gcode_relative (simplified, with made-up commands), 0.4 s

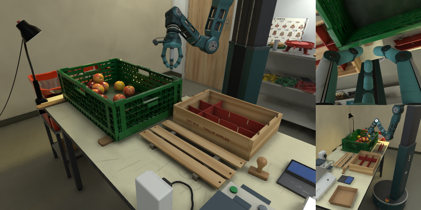R 392 76 247, 1 2 -100, -38 -93 -2, 24, tips 0 -21 153, 17 10 152, -18 10 153. Base. Camera 755 1016 532, -26 -85 -45, -96 30 0

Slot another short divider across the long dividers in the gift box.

G91 G1 X-7.2 Y-105.7 Z-23.8 A0.2 B0.2 C-22.7 S24.5
